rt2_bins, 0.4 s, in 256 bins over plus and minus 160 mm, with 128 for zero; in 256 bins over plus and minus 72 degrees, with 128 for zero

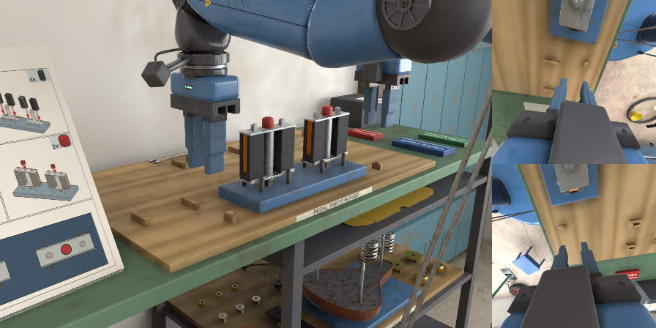R 399 -217 104, 0 0 -100, 100 0 0, 28. L 399 215 105, 0 0 -100, -100 0 0, 28. Base. Camera -136 627 311, 70 -64 -30, -67 -74 1

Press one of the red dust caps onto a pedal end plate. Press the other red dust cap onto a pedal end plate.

1 128 128 128 128 128 128 179 128 128 128 128 128 128 180 128 128 128
